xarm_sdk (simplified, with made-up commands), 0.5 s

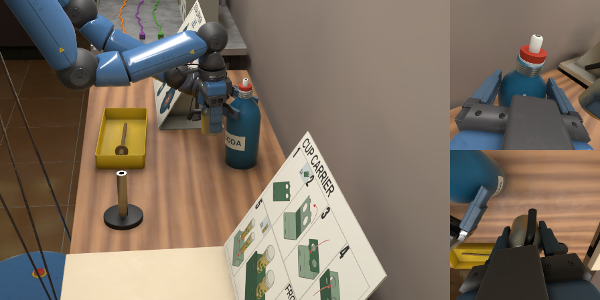R 559 -210 178, 3 1 -100, -2 -100 -1, 54. L 673 -127 170, 66 -73 -17, -74 -67 0, 89. Base. Camera 154 -1592 894, 27 83 -48, 96 -28 4
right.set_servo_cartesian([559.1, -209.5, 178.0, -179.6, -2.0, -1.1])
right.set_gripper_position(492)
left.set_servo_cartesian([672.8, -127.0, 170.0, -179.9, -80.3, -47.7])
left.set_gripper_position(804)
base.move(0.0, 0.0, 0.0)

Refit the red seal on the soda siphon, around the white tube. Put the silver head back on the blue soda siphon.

right.set_servo_cartesian([614.4, -169.0, 279.8, -179.0, -8.0, -1.1])
right.set_gripper_position(418)
left.set_servo_cartesian([672.5, -127.2, 169.6, -179.8, -80.2, -47.8])
left.set_gripper_position(710)
base.move(0.0, 0.1, 0.0)
